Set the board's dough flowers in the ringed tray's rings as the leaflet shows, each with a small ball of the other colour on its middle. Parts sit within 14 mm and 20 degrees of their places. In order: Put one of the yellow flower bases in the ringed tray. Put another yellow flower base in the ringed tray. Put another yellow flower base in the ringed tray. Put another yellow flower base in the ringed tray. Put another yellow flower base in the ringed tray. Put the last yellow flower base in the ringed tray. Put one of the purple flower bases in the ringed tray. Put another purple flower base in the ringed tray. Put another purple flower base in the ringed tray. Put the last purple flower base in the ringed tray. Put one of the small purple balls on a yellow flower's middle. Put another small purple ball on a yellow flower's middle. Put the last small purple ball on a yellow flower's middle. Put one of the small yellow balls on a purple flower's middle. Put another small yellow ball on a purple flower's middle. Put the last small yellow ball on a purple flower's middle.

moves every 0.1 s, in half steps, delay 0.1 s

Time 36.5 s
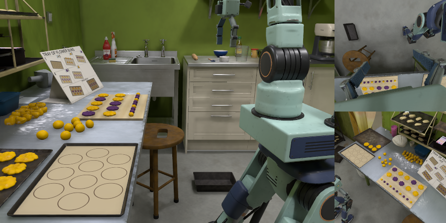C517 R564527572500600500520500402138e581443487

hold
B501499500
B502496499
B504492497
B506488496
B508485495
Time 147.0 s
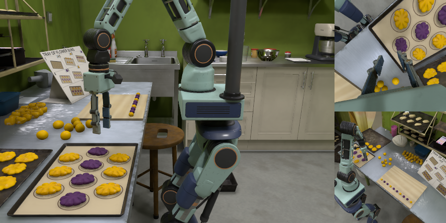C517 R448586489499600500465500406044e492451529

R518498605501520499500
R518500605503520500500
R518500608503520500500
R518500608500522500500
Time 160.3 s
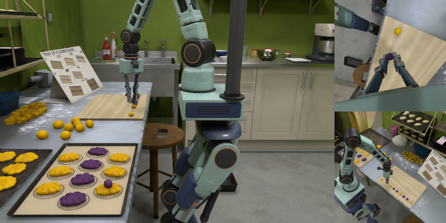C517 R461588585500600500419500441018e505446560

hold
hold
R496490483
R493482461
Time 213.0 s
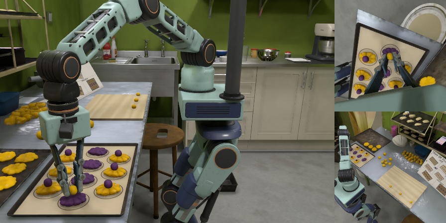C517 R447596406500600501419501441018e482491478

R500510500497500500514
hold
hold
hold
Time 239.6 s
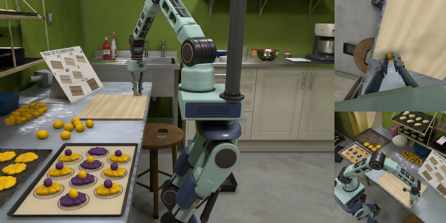C517 R460598659500600500419500441018e496472602

R500486500
R500472500
R500456500
R500450500
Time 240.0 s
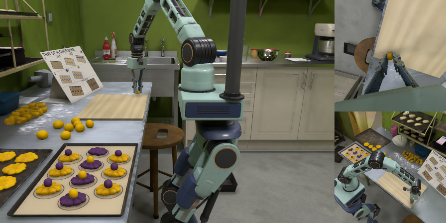C517 R460594659500600500419500441018e497471601

R500466500
R500490500
hold
hold
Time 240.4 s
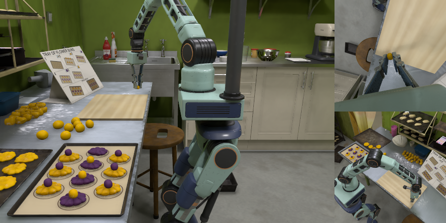C517 R460588659500600500419500441017e499468598

hold
R498490485
R497482462
R494482429
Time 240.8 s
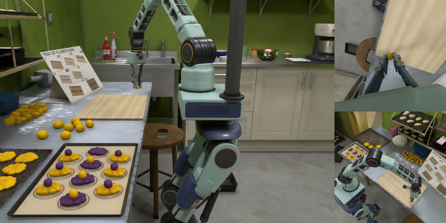C517 R459587657500600500419500441017e499467598

R493488407
R491494397
R491496394
R491498391
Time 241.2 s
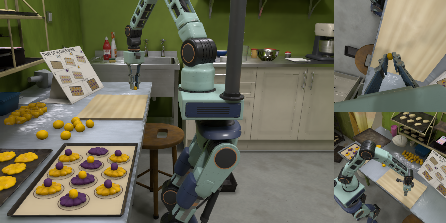C517 R458585637500600501419500441017e500458586

R492500390
R491500391
R491500394
R491500391
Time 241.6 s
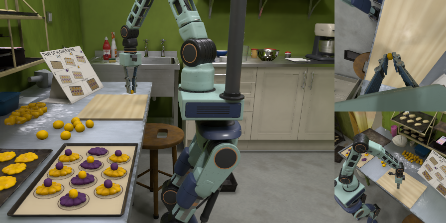C517 R456585613500600501419500441017e501451574

R491500391
R492500393
R491500391
R489500390
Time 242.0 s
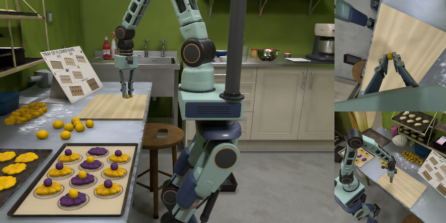C517 R454585590500600501419500441017e503447562

R491502389
R492500393
R491500394
R491500391
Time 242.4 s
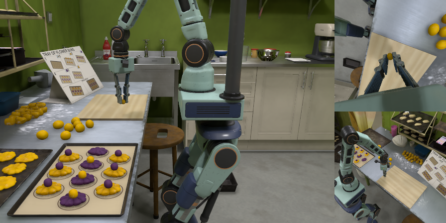C517 R453585566500600501419501441017e504445553

R491500391e499498477
R492500393
R491500391
R491500391497500500500
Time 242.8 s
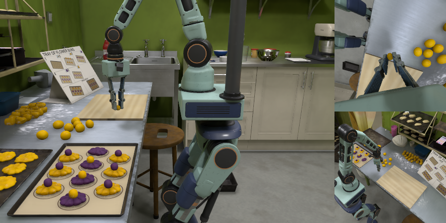C517 R451585542500600501419501441017e504445547

R492500390
R491500394
R491500391
R489500393
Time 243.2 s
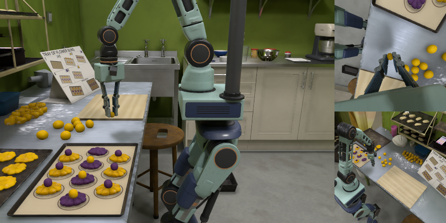C517 R449585518500600501419501441017e501446539

R491500394
R492502393
R492506390
R491512391
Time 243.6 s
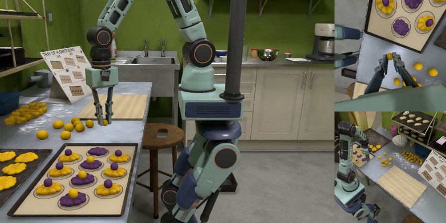C517 R447585495500600501419501441017e495449531

R491520400
R494538421
R495550446
R496544478
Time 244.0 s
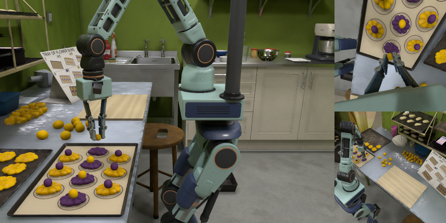C517 R446592475501600501419501441017e488455519

R500532494
R501518501
R501508501499500501514
hold
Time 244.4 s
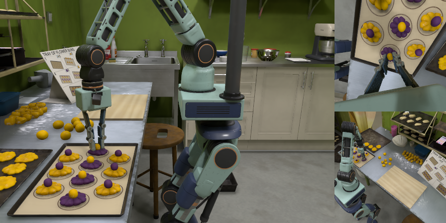C517 R445597474500600500419500441017e483460515

hold
hold
hold
hold
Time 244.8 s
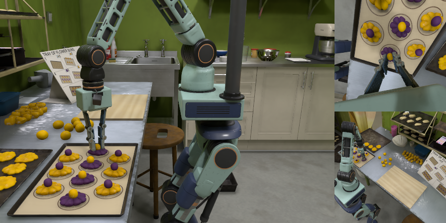C517 R446598474500600500419500441021e484459515

hold
hold
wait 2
R500484500e502494513
R499464501
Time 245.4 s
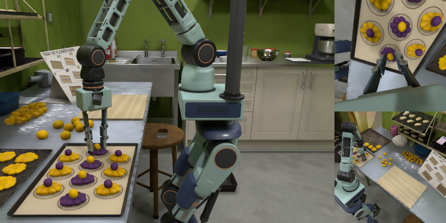C517 R446598474500600500419500441032e484459515

R497436506
R501418514500500500538
R499412534
R498422558
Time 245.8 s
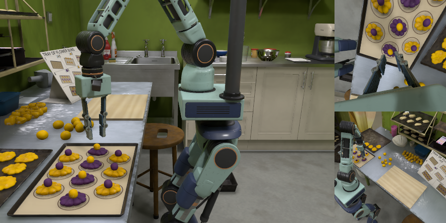C517 R445585475499600500419499441032e490454521

R496442575500500497500
R496462591
R495480598
R496490599
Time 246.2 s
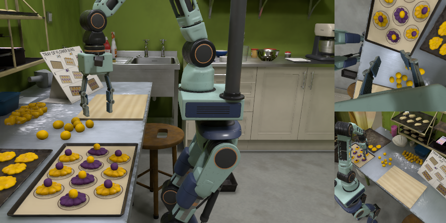C517 R445571491500600499419499441069e501446531

R496496602
R496500602
R496500596
R494500589503500500500
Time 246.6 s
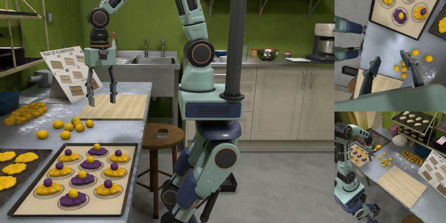C517 R444570513500600499419499441070e507444538

R497500568
R498500547
R498500520
hold
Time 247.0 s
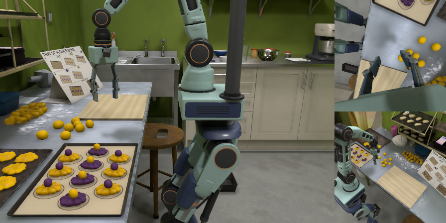C517 R443570528500600499419500441070e509443541

hold
hold
hold
hold
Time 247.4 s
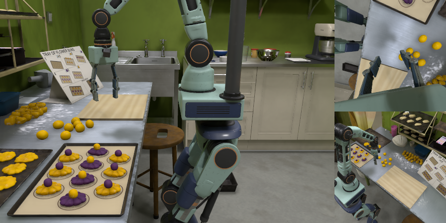C517 R443570529500600500419500441070e509443541

hold
hold
hold
hold
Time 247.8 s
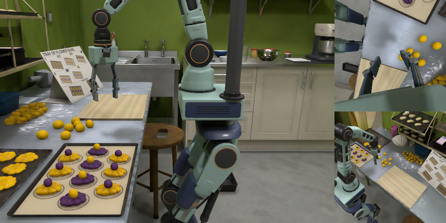C517 R443570529500600500419500441070e509443541

hold
hold
hold
hold
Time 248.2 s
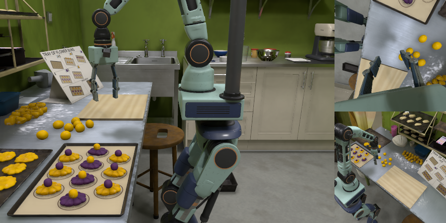C517 R443570529500600500419500441070e509443541

done
